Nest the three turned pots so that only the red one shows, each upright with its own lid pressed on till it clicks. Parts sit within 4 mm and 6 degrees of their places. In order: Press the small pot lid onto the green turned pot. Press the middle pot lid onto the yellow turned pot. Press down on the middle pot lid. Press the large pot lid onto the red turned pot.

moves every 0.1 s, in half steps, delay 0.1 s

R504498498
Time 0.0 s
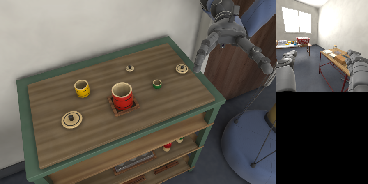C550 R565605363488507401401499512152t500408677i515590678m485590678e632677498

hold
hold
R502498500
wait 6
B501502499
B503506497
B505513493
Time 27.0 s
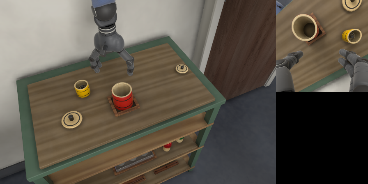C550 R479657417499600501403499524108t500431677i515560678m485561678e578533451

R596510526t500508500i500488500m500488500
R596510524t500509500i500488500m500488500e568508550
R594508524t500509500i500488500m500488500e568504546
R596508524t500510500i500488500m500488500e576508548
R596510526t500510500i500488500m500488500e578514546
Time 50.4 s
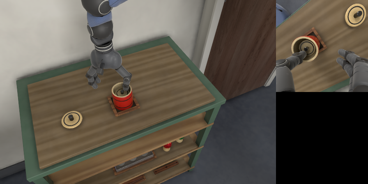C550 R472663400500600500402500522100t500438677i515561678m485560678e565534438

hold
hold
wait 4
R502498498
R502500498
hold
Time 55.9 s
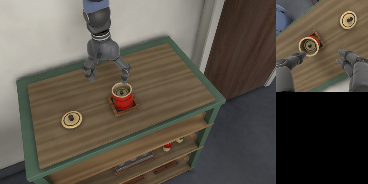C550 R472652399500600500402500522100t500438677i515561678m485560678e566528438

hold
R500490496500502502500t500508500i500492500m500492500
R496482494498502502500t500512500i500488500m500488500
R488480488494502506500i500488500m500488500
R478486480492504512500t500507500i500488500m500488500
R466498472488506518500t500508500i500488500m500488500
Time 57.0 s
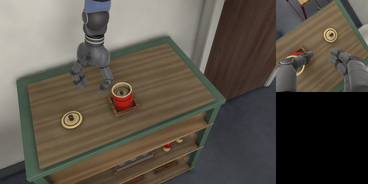C550 R454653387475595481407482533040t500467677i515530678m485529678e571538445

R440518454476510530500t500507500i500495500m500495500e516566518
R440520456476510530500t500505500i500495500m500496500e512568514
R444526458478510528500i500498499m500498499
R448528460480508526500t500506498i500494498m500494498
R460534468484506522500t500502499i500498499m500498499
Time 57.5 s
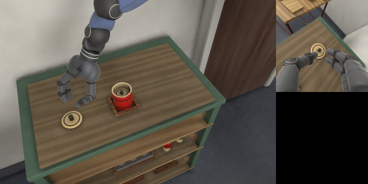C550 R438659375452582467416469545022t500476676i515521677m485521677e573553447

R472538476488506516500t500506498i500496499m500496499
R486534486494504510500t500500501i500501501m500501501
R496524492t500504499i500498500m500498500
R500510498498500504500t500497501i500503501m500503501
hold
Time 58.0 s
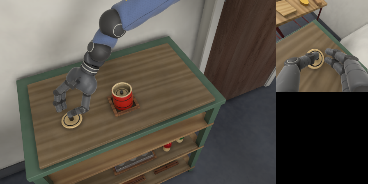C550 R433667372446576464420466549016t500480675i515519677m485519677e574562446

hold
hold
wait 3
R504498496
R506500494
R508502492
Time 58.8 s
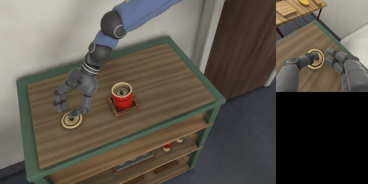C550 R434668372445575464420466549022t500477676i515522678m485521678e574563446

R508502492
R508504492e496502496
R506506492
R506506494
R504508496
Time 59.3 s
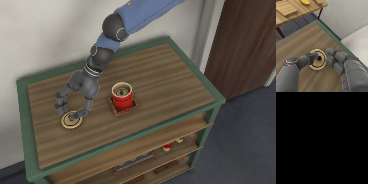C550 R435669371445575464420466549022t500477676i515522678m485521678e574563446

R502508498
R502508498
R502508498
R502506498
R502506498
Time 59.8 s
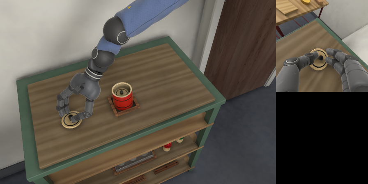C550 R435672371445575464420466549022t500477676i515522678m485521678e574565446

R502508498
R502508498
R502506498
R502496498
Rt500499501
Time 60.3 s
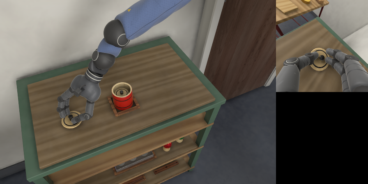C550 R435674370445575464420466549021t500478676i515522678m485521678e574566446

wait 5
R500498498
R500500498
R502500498
hold
hold
Rt500503500i500496500m500496500
Rt500504500
Rt500504500i500495500m500495500
Rt500504500i500495500m500495500
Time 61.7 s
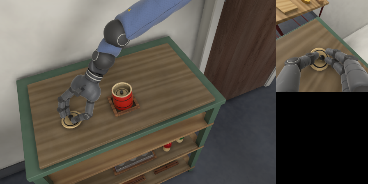C550 R435675371445575464420466549015t500481676i515518678m485518678e574567446

Rt500504500i500496500m500495500
Rt500499500i500495500m500501500
Ri500495500
Ri500495500
Ri500495500
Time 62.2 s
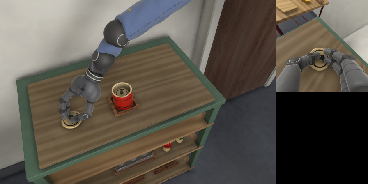C550 R435675371445575464420466549011t500482676i515512678m485518678e574566446

Ri500500499m500499500
Rt500503499i500499499m500496499
Rt500504499i500499499
hold
R502492498
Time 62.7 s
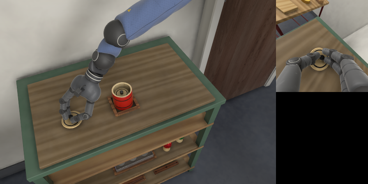C550 R435675371445575464420466549007t500483676i515508677m485517678e574567446

R502484498m500496499
R502474498t500503499i500499500
R508464498
R524454502500502500500
R542444506500504500500i500499500e532472532
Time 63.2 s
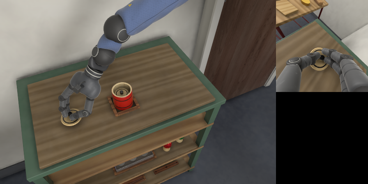C550 R437668371445575464420466550006t500483676i515508677m485517678e577564448

R564440512500506500500t500504499m500495499e544468542
R580440512500508500500m500495498e556470548
R590444514500510500500t500505498i500498499m500494498
R592446516500510498500t500506498m500493497
R586454516500508498500i500497499
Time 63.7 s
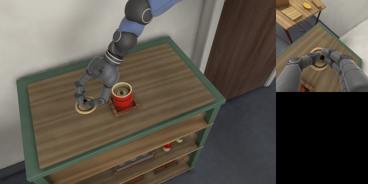C550 R455655375442575468424465555005t500484676i515506677m485517678e589557459

R576460512500506500500t500507497m500492497e558480536
R562474508500506500500i500498499
R548488506500504498500m500491497
R528500504500502498500t500506498
R514508500
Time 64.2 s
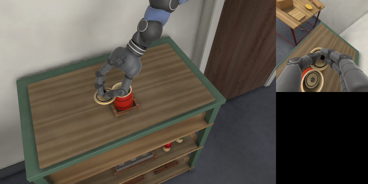C550 R472648378441575472428465560003t500485676i515503675m485517678e604553469

R506508498
hold
hold
hold
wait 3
R506496502
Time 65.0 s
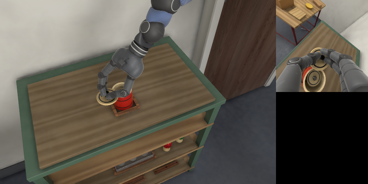C550 R473650378441576472428466560003t500485676i515503675m485517678e605553469

R512498510
R524498522
R534500530
R540502538
R538502538e548500520
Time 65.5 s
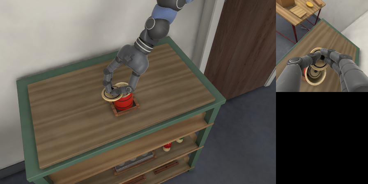C550 R478650384441576472428466560003t500485676i515503675m485517678e611554472

R532502532e542496518
R524502522e530498512
R516508512e516502506
R508506506e510504504
R504508502
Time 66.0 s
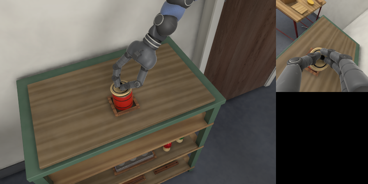C550 R484652391441576472428466560003t500485676i515503675m485517678e620553475

R504510500
R502510496
R504508494
R504508494
R504510494
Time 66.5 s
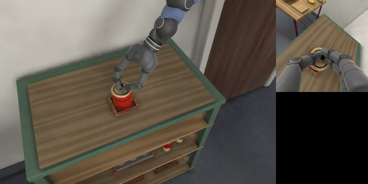C550 R485655391441575472428466560002t500486675i515503675m485517678e620555475

R504512494
R504514494
Rt500502499
hold
R502502498
R500496500
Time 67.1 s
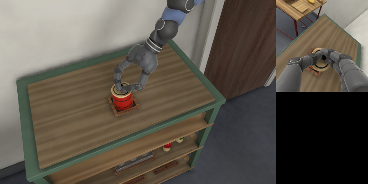C550 R485656390441575472428466560001t500488674i515504675m485520679e620555475

Rt500501500m500486495
R502496498
hold
Rt500502500m500489496
Rt500500501i500501501m500493498
R502496496t500500501m500497499
R502492496t500499500i500501500m500501500
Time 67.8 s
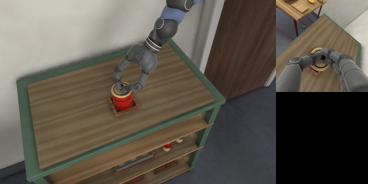C550 R485655391441576472427466560002t500486675i515504676m485518679e620555475

R502486498t500498499i500502499m500502499
R504480500t500497499i500503499m500503499
R506474500t500496500i500505500m500504500
R508470500t500487501i500519502m500510500
R516464504i500519503m500507500e516482506
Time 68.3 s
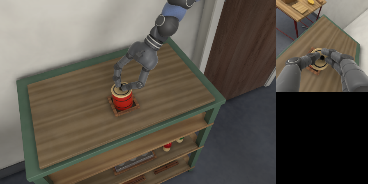C550 R485651391441576472428466560011t500482675i515508675m485523678e622554476

R524456508t500492501i500516502
R536446514t500497501
R544438518t500498501
R550432520
R548434520i500501500
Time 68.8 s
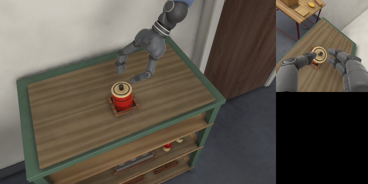C550 R494639395441575472428466560034t500471677i515527678m485529678e634548480

R540442516e548480514
R532454510
R522470506
R514482504
R506488502
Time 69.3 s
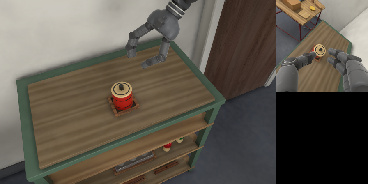C550 R502627398441575472428466560035t500471677i515528678m485529678e643545482

hold
hold
hold
hold
hold
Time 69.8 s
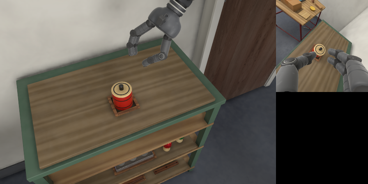C550 R503627399441576472427466560035t500471677i515528678m485529678e643545482

hold
hold
hold
hold
hold
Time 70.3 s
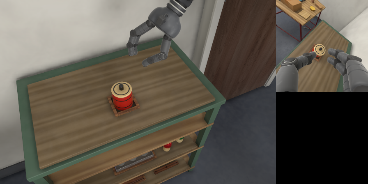C550 R503627399441576472427466560035t500471677i515528678m485529678e643545482

done
